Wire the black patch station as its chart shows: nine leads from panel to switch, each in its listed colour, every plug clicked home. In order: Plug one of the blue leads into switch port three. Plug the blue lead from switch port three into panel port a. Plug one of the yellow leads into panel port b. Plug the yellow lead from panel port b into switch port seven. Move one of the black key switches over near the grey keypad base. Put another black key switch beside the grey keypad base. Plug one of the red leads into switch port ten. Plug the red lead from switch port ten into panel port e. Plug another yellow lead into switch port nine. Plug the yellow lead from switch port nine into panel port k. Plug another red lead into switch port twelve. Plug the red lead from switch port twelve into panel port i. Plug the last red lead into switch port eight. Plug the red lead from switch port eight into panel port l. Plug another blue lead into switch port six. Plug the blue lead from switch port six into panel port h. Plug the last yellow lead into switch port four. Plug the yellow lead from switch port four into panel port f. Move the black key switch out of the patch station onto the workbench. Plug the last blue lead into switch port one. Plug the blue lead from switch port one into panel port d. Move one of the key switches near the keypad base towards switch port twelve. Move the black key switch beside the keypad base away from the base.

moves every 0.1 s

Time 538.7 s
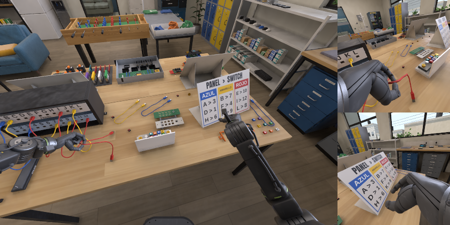C549 R568622351470571564591500542012t513522604i513556605m506536562r492534555l482533550e592619249 L406640323553585498497500400000t515470590i516456592m506462553r491464547l482465543e374560243 E500548

L494521466500500502500
L494523467
L494524468500501502500
L494526469
L494527471500500502500
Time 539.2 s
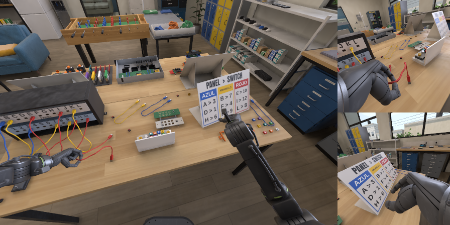C549 R568622351470571564591500542012t513522604i513556605m506536562r492534555l482533550e592619249 L403651310551586498496500400000t515470590i516456592m506462553r491464547l482465543e374558240 E500548

L494529472
L494530473500500502500
L495531474
L495532476500500502500
L496533478500500502500
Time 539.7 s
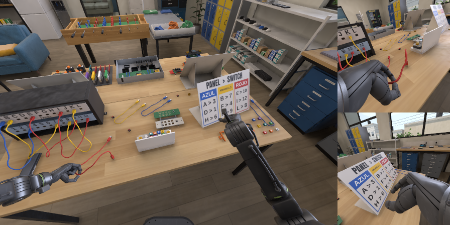C549 R568622351470571564591500542012t513522604i513556605m506536562r492534555l482533550e592619249 L400665299549587498497500400000t515470590i516456592m506462553r491464547l482465543e375563240 E500548

L496534480
L497535482500500502500
L497533486
L498531488
L499525491
